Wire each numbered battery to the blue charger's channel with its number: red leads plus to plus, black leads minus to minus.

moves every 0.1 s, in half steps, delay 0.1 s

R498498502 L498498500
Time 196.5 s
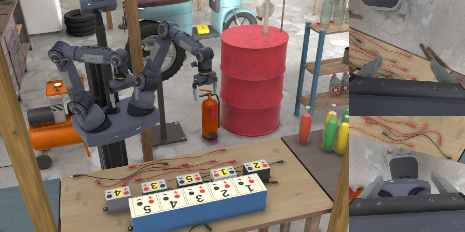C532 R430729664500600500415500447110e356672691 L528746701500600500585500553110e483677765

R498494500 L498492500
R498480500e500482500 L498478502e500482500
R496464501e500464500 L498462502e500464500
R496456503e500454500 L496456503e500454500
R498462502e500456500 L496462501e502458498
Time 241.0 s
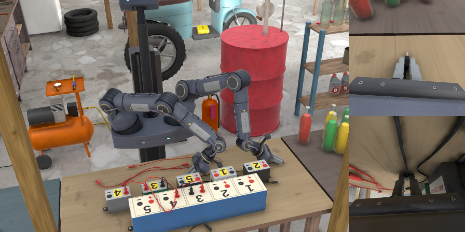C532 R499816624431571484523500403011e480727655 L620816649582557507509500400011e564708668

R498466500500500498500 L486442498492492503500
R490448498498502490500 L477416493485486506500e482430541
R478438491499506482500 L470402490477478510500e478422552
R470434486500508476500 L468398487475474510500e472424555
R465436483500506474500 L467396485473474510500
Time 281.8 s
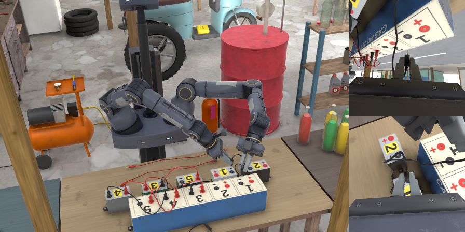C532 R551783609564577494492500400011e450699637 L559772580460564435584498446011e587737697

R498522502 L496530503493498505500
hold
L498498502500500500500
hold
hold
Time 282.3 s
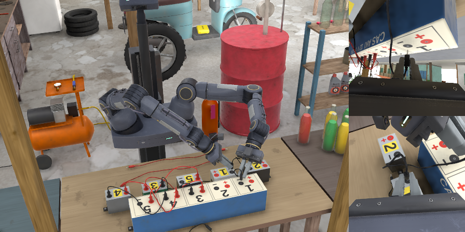C532 R551788609570571493492499400011e447703632 L558779579457557430585500448011e588745699

R498502500 L498502502
R498508500 L498508502
R496512501 L498512502
R496514501 L498514502
R495520505502500502500 L499518504502500500500
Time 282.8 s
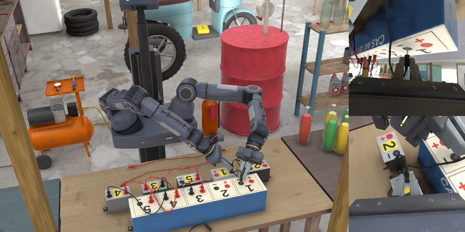C532 R551790609570571493491499400011e447705632 L558781579457557430585500448011e588746699

R495530507503498504500 L499526506506500497500
R491540507503498508500 L499534504508500497500
R489546510504498510500 L499538506508502497500
R489546510 L499536506508502497500e497516494
hold
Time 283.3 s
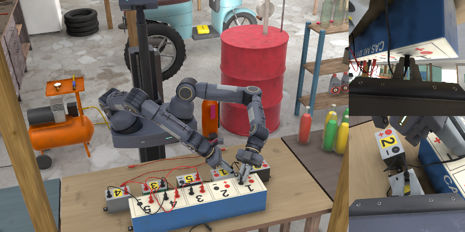C532 R551794609570571494492499400011e448708630 L558785579457558430585499448011e588748698

R491534509
R491534509
R491530509 L499528506
R495514505503500506500 L499514504506500499500
R498498502500500500500 L498498500500500502500
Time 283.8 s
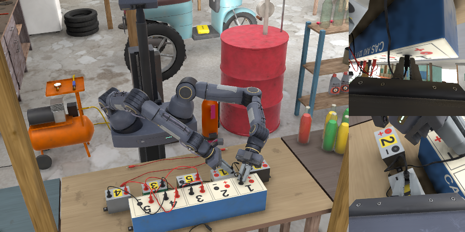C532 R551795609570571494492500400011e448708630 L558785579458558430585499448011e588749698

R500494500 L498496500
L498494500
hold
hold
R498496500500502498513 L498496500498500498513
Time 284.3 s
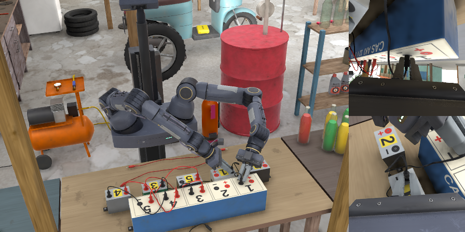C532 R551795609570572494492500400011e448708630 L558785579457558431585501447011e588749698

hold
L498498500
R498500502
hold
hold
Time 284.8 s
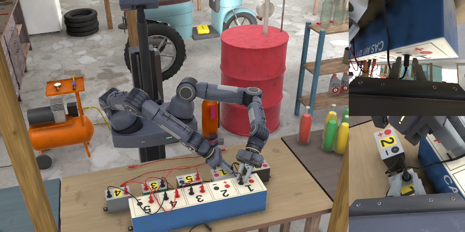C532 R551795609570571494491500400024e448707630 L558785579457558430585500447024e588749698

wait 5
L496498503
hold
hold
hold
R482480503498498500500 L507482517502500498500
R466460505499498504500 L513464532505500495500
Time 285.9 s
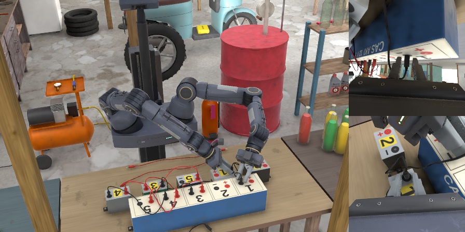C532 R551795609570571494491500400024e448707630 L558785579457558430585500447024e588749699

R452442505494494513500 L510450541510504484500
R444438507490490524500 L504448540516508475500
R436438506488486528500 L496448537522510472500e491414495
R428440507488486530500 L490448540522510470500e487416492
R418456507488486530500 L483458545522510470500
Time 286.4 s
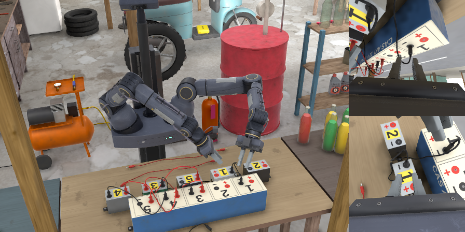C532 R538780610558581493500492400024e442692638 L560772589465573441581492442024e588732702

R410468510487486532509 L476468554521510468504
R406484508487486532500 L473482561522510470500
R402490507486486530500 L472486565522510470500
R400496507488486530500 L472494565522510470500e479444505
R402500507488486530500 L471500563522510470500
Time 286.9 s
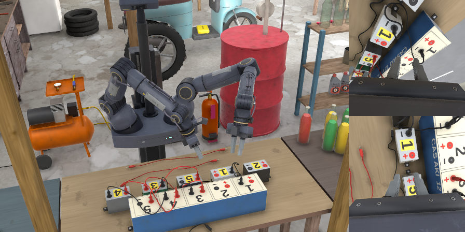C532 R517774612537592489514483403031e435678648 L555766603482589458573484434028e583710704

R404502509488486530500 L471506563522510470500
R400502509487486532500 L472510567522510470500
R400502507487488532500 L474514565522510470500
R402506507488486530500 L475520563522510470500e477470481
R402514507488486530500 L477528558524510470500e480480473
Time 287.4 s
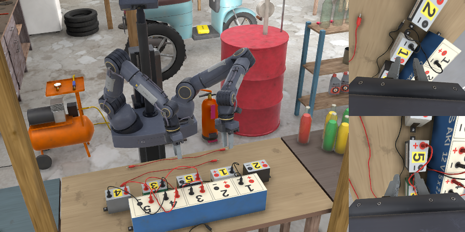C532 R489775614510598481533479408033e429671655 L548769621506597478560479423028e576697704

R404520507486486530500 L476534556524510470500e482486464
R408526506486488530500 L480538552522510470500e483494454
R410530506488488530500 L481542549522510470500e485502446
R414536505488486530500 L483546547522510470500e486514437
R414542505487486532500 L483548545522510470500
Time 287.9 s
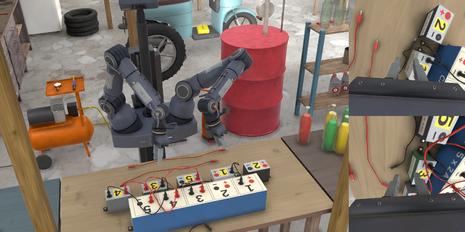C532 R464781615487595470550480416033e428668661 L543779634532595496547481414028e571694694

R416544507487486532500 L484548543522508470500
R416542507488488530500 L484546543522508470500
R418542505488488528500e569522516 L484546541522510470500
R418542505486486530500 L484546541522510470500
R418542505486486530500 L484546543522510470500
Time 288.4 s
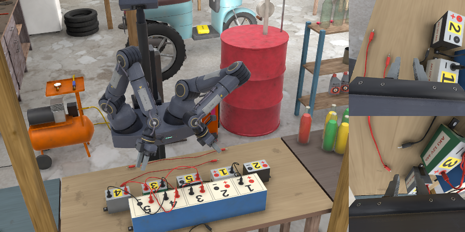C532 R445792615468585459563486424033e440671665 L540791644554584509536486408028e565701674

R418542507488486530500 L484546541522510470500
R422546506488486530500 L483548537522510470500e428544412
R432546504488488528500 L487548532520508473500e412534418
R450544504491492520500 L490544526515506477500e427536436
R470540503494494513500 L493540517510504484500e446536454
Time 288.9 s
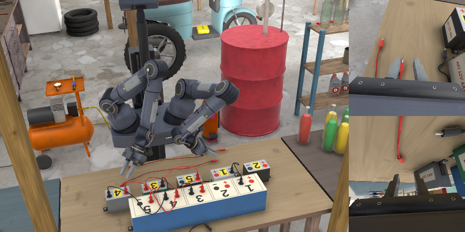C532 R425804616453569445575497433033e469690671 L536804654575564517525496403028e549714651

R486526502 L495524509505502493500e470522476
hold
L498500502500500500500
hold
R500502502 L498502500
